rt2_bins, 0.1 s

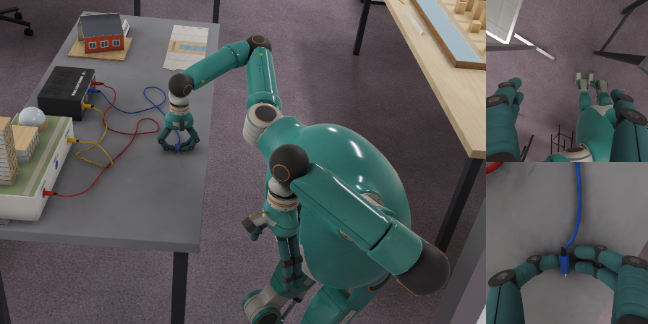R 248 -463 879, 0 0 -100, -98 21 0, 20, tips 0 -19 129, 12 18 130, -12 18 130. L 370 277 1121, 0 0 -100, 0 -100 0, 126, tips 0 75 145, 12 -74 147, -12 -74 147. Base. Camera 899 954 1951, -44 -69 -58, -87 48 10

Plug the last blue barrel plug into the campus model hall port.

0 128 128 128 128 128 128 217 128 130 128 128 126 128 128 126 128 128 128 128 128 128 128 0 128 128 128 128 128 128 128 128 128 128 128 128
